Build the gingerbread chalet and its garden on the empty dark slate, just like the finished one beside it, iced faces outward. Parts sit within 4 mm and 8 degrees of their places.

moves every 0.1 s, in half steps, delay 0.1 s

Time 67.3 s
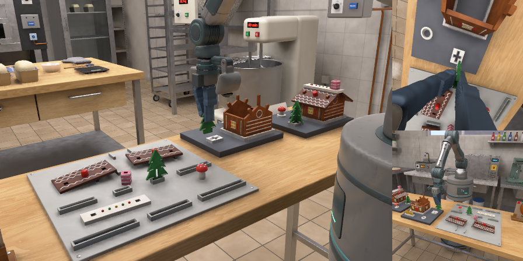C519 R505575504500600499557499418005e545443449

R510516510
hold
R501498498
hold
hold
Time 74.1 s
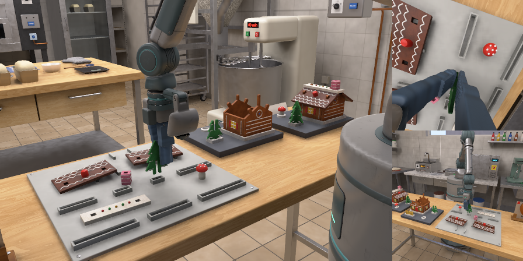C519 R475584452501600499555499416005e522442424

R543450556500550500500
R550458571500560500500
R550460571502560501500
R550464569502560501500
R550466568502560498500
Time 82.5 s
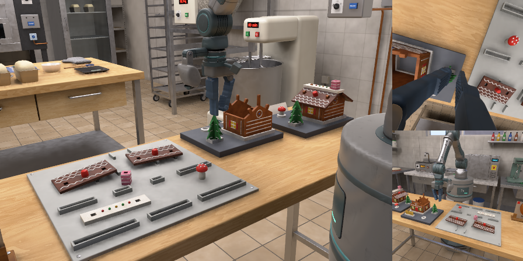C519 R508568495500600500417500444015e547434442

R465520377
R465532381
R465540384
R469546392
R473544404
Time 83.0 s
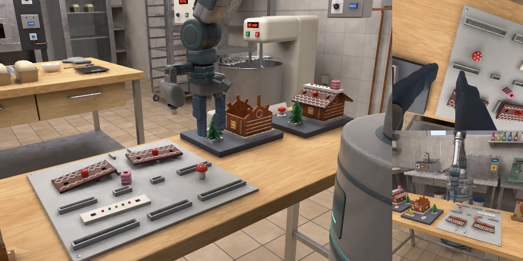C519 R499575465501600501417501444042e538431429

R479538428
R488530451
R495518475
hold
hold
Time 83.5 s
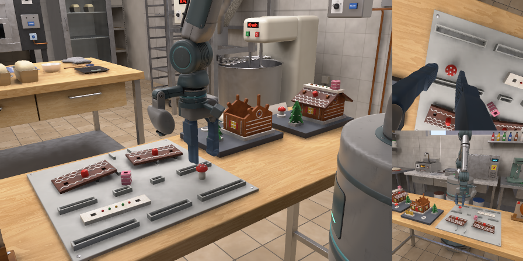C519 R494584448501600501417501444042e530435424

hold
hold
hold
R500498500
hold
hold
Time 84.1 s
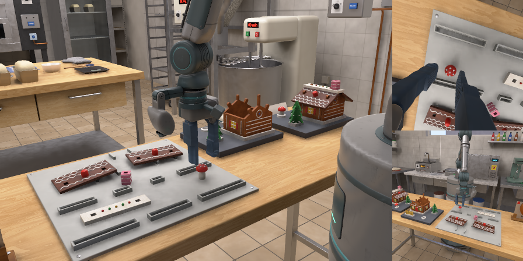C519 R494584448500600500417500444042e530435424

hold
R504528498
R507556500
R507552500
R506522502
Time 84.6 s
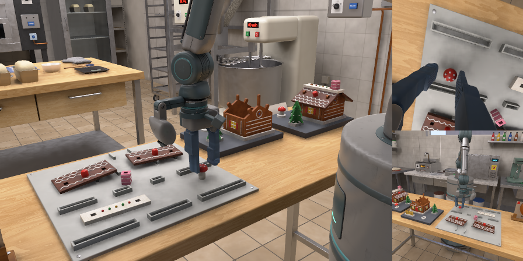C519 R495592449501600500417501444042e527439426

R506502499
hold
hold
R498498499500498500483
hold
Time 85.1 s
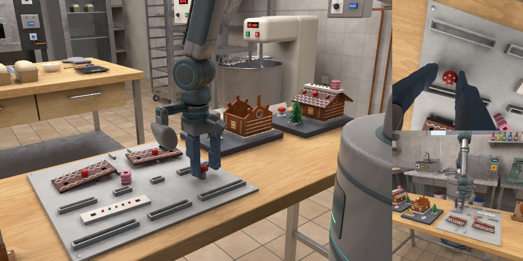C519 R495593449500600500417500444042e526441428

hold
hold
hold
hold
R503494499
R503482499
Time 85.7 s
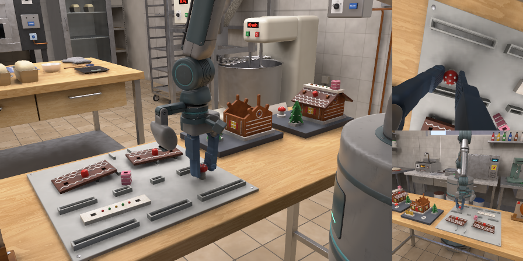C519 R495593449500600500418500443028e526441428

R502468501
R503460517
R504460539
R505460574
R508460598
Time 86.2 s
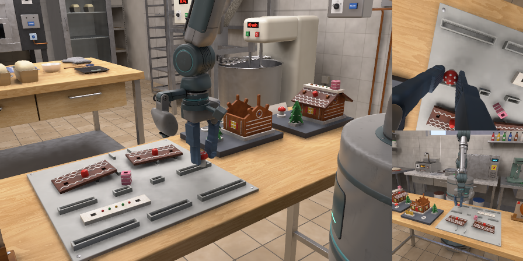C519 R495585455500600500418500443028e530437428

R507460612
R507460612
R507460612
R508460611
R508460611
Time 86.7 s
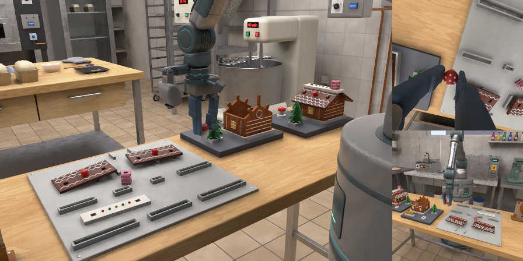C519 R497576483500600499418500443028e538438438

R507462612
R507474612
R507492612
R506524607
R505548601
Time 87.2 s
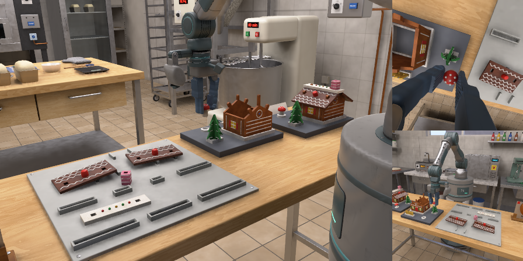C519 R498571512500600499418500443028e542446450

R504558588
R505554574
R505546549
R502538526
R500520507
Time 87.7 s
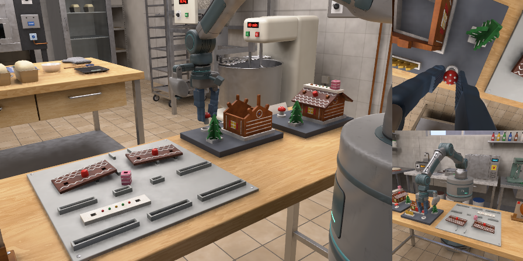C519 R499584532500600499418500443028e542468463

hold
R502498497500500500500
hold
hold
hold
